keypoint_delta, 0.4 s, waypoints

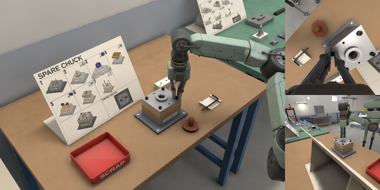R 135 764 949, 0 100 0, -100 0 -2, 8. Base. Camera 880, 0 63 78, 100 1 0

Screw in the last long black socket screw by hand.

R500501501485500485515500515 B500500500
